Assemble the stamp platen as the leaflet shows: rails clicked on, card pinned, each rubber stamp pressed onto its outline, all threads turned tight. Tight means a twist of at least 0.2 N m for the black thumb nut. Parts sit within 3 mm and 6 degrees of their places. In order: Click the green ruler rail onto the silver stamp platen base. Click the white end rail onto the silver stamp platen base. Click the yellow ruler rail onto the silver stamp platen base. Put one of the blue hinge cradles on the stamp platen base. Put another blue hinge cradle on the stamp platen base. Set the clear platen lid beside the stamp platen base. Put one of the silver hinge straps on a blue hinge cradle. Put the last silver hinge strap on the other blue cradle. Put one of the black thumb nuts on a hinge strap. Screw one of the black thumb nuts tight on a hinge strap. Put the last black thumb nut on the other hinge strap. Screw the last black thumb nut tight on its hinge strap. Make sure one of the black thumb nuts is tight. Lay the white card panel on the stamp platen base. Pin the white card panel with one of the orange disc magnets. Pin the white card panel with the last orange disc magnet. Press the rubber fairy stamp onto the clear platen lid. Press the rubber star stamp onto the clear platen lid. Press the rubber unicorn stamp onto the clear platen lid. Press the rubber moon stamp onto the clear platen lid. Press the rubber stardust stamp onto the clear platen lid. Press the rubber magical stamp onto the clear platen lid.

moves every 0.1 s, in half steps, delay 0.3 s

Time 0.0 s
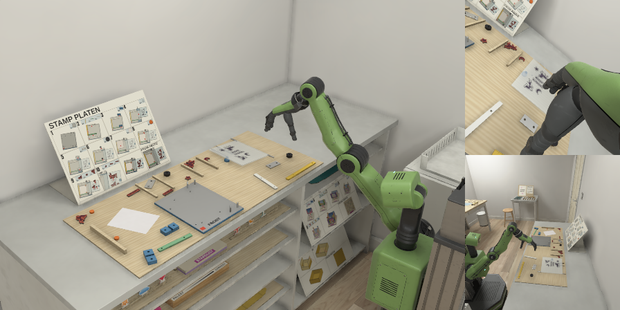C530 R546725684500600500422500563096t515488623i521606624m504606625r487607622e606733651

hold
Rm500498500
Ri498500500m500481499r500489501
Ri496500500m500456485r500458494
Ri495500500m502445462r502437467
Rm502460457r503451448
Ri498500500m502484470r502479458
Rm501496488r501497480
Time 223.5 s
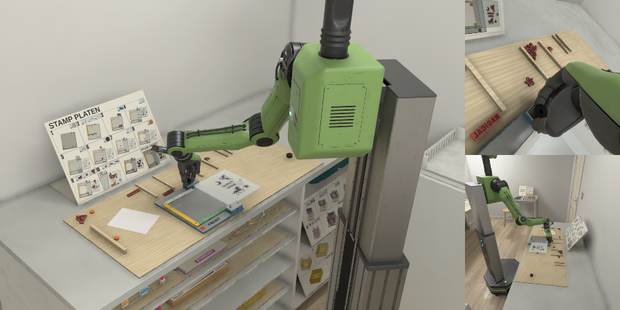C530 R463758655500600498561501579018t514530624i524563625m506562625r490541557e517690621

R498498501512560497500
R500498500508540498500t505517495r500501499
R501498502504516499500
hold
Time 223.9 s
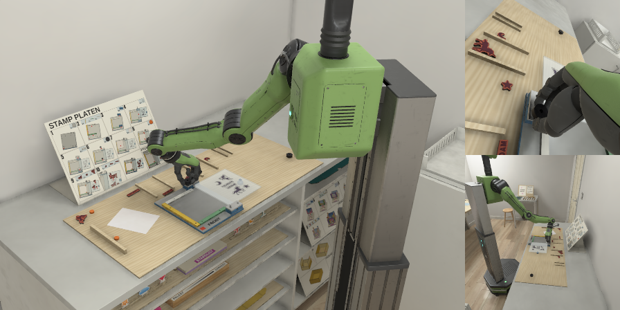C530 R462758655503600506591495541017t513530624i524563625m506563625r490542556e499682616

hold
R501498502501496502500t503511497i499495498m500496498
R502498501502490501500t501503500i500499500m500499500
R502498501499480502500t500499500i500501500m500501500
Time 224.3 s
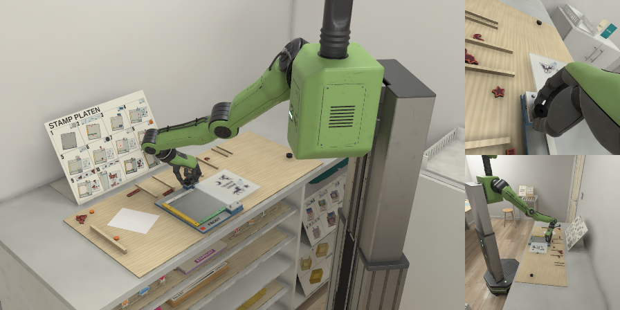C530 R462758655504600509596494529017t514530624i524563625m506563625r490543556e496680615

R503498503495466504500t500498500i500502500m500502500
R502498506488438501500t500497500i500503500m500504500
R501500504482414501500t500497500i500504500m500504500
R502500501485406500500
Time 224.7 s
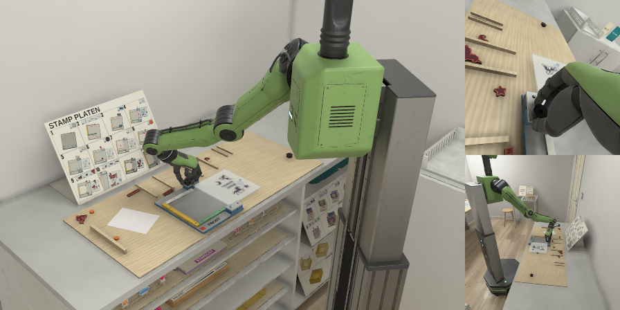C530 R462758655502600508592495539021t514528625i524565626m506564625r490543556e503685617

R502500499490404501500r500499502
R500500500497404503500r500498505
R499502498502404506500t501500500r500499505
R499502496505404503500i499500500r500499506
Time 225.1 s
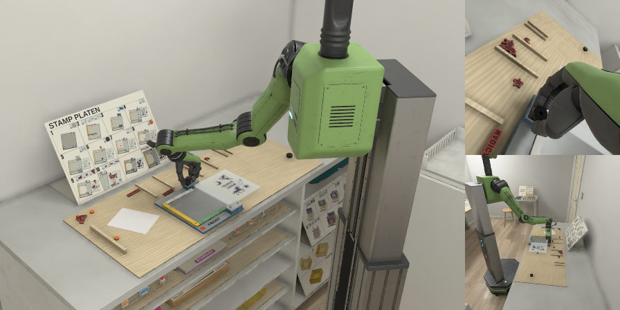C530 R463758655500600498552502586028t514525625i524568626m506568625r490543556e524691623

R501502496508404498500r500499505
R499502496513404494500r500499504
R499502496517404493500
R500502494521404494500r500500501
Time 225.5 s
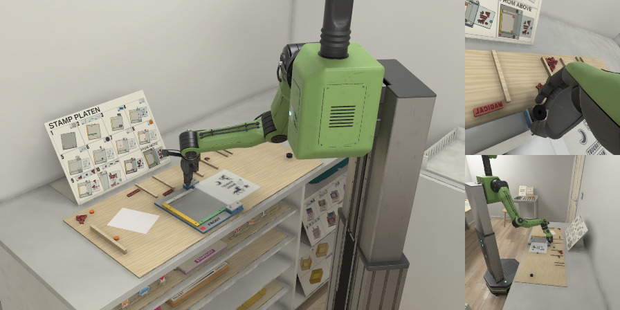C530 R463758655500600499481501598029t514525625i524569626m506568625r490541563e542689631

R503502495524412496500r500500501
R501502498516444498500
hold
R500500500
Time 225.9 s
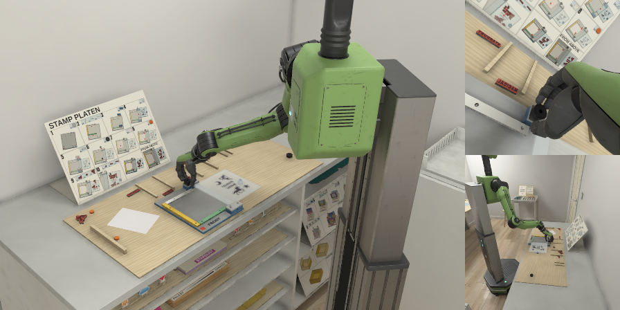C530 R463758655502599514421493560029t515525625i523569626m506568625r490540565e552683638

hold
Rt500505500i500495500m500496500
R501502502500502500500t500506500i500494500m500495500
R501504502500504500500t500506500i500494500m500495500
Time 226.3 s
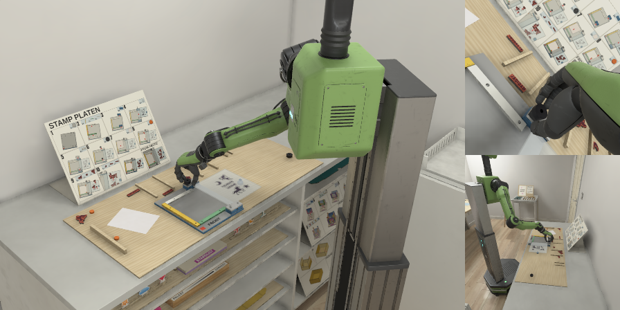C530 R463758655500598519412491546029t515525625i523569626m506568625r490540566e553682639

R500502500498506499500t500505500i500500499m501500500
R500500500498508501500t501504499i500496499m500498499
R500500500496516501500t502510497i499492498m500495498r500500498
R498500501492530500500t502516494i498489497m499491496r500500497
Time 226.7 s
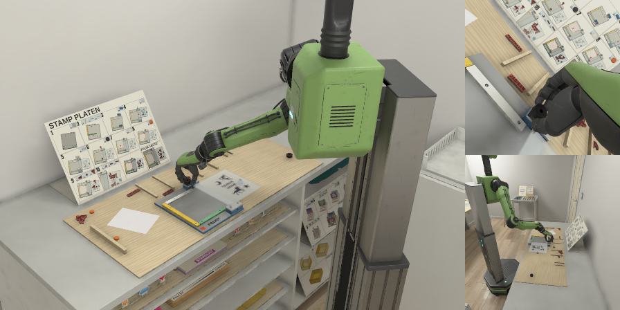C530 R463758655500598518413491548020t514529625i524565626m506565626r490540566e552683638

R497500503485558504500i498489497r500500497
R499498504479584508500t503517495i498489497r500500497
R499498504481596507500m500494498r500500497
R499498504484596509500m500494499r500500497
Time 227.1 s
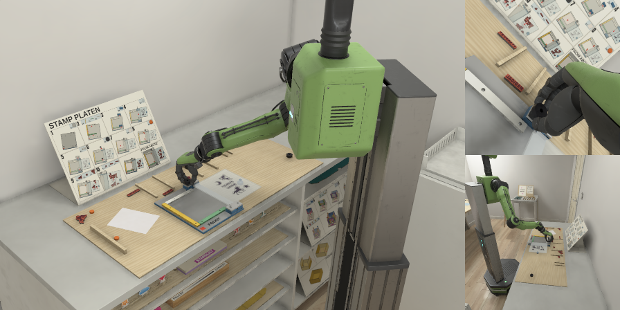C530 R463758655502599513423494564018t514531624i524565626m506563624r490540564e549685636

R499498504489596505500t504518494m500495499r500500497
R499498502494598500500
R499498502496598495500t505519494m500496499r500501497
R497500503500598494500
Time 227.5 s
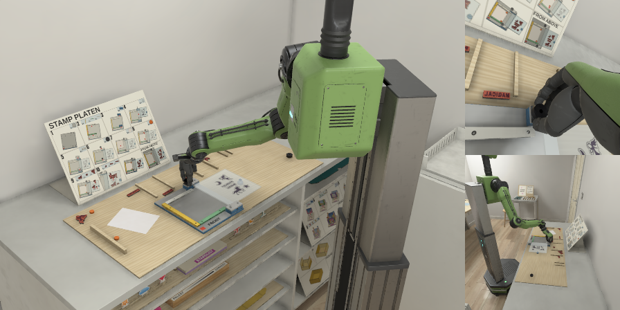C530 R463758655499600498483502599017t513530624i524563625m506561624r490540560e538690629

R499498502505598496500
R498498501512594499500t506519494r500501499
R499500502514582498500
R497500503512568497500
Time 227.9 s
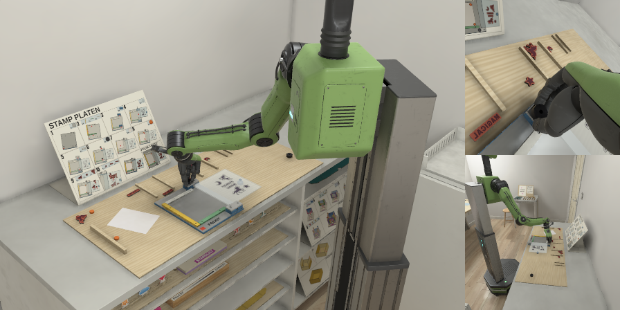C530 R463758655500600498554502584017t513530624i524563625m506562624r490541557e518690621

R497498505510560497500r500501499
R499498504508540498500
R501498504504516499500
hold
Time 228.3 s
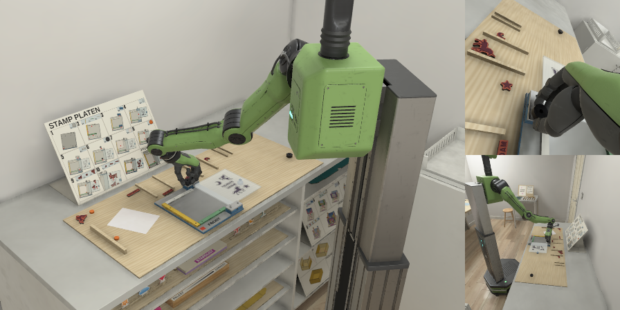C530 R463758655503600506591495541017t513530624i524563626m506562625r490542556e498682616

hold
R501498504501494502500t504511497i499494498m500497499
R501498504501488502500t501502500i500499500m500499500
R501498504499480504500t500499500i500501500m500501500
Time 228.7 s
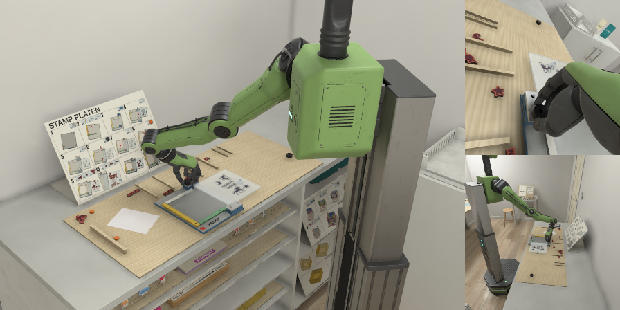C530 R462758655504600508596493528017t513530624i524564626m506562625r490543555e495680615

R501498504495466504500t499498500i500502500m500503500
R502498506488438503500t500497500i500503500m500504500
R502500506484414500500t500496500i500504500m500505500r500499502
R503500503485404500500t501497500r500499505
